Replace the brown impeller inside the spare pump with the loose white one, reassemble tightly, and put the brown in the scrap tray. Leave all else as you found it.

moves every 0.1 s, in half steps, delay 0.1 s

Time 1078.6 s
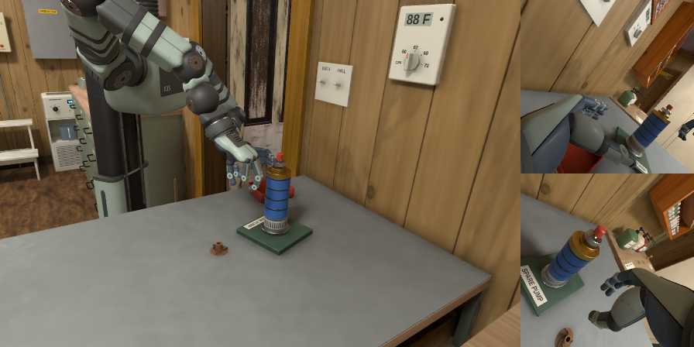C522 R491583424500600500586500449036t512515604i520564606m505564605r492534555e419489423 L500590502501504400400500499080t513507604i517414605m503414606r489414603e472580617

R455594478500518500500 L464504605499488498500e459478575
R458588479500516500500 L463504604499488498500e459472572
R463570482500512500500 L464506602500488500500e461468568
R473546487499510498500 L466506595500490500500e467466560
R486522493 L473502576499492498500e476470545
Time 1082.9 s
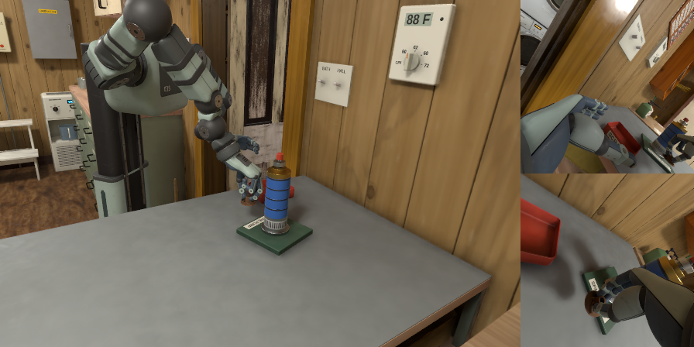C522 R498599462500600499597500477009t512528605i520549606m505550605r492535550e449495438 L488592539515504401401501485080t513507604i517414605m503414606r489414603e459570639

R539494603500470500500t501503499i500498499r500499502e550508552
R538496602500470500500e547510554
R537502600500472500500t501502499m500499499r500500502
R536506596502474499500t500505499i499497499r500500501
R527508574502480499500t500507498i499496499m500498499
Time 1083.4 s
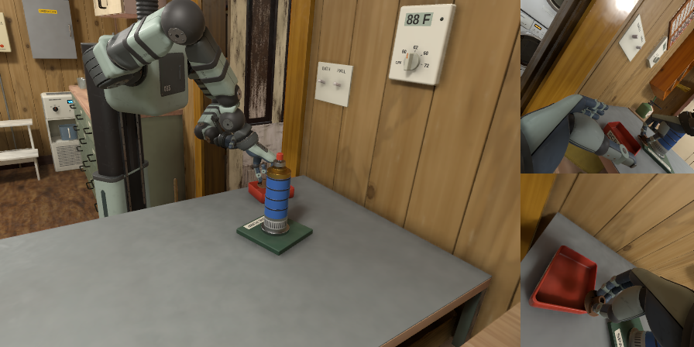C522 R509599490500600499600500503010t512527605i520549606m505550605r492534553e461497453 L488592539515504401401501485080t513507604i517414605m503414606r489414603e459570639

R518508551502486499500t501510497i499494498m500496498r500500498
R507504526500492500500t501510497
R501500507r500500498
Rr500500498
Rt502508498r500500498
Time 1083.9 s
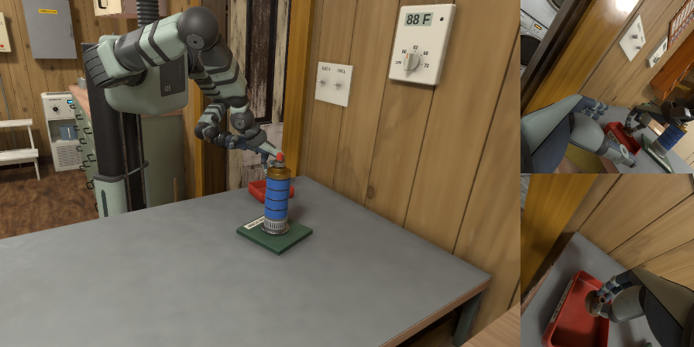C522 R513601499500600500599500512008t512529604i521549605m505550605r492534551e464499458 L488592539515504401401501485080t513507604i517414605m503414606r489414603e459570639

Rr500501498
Rm500497499r500501498
hold
hold
R496498495t501508498i498495499r500501500
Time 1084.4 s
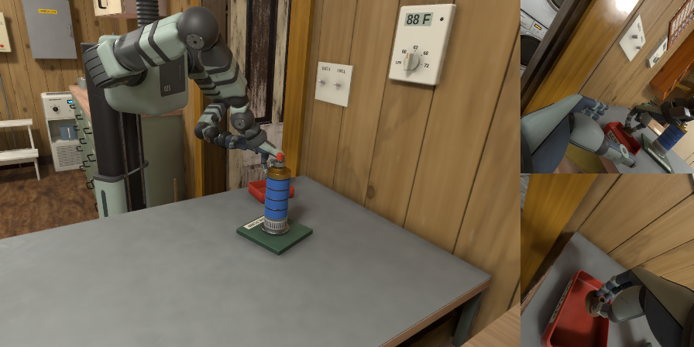C522 R513601499500600500599500512008t512529605i521549605m505550605r492535548e464499458 L488592539515504401401501485080t513507604i517414605m503414606r489414603e459570639

R498498494t501507498
hold
Rt501506498i499495498m500498499r500500501
Rt501505498i500496498r500499501
Rt500505499m500499500r500499502
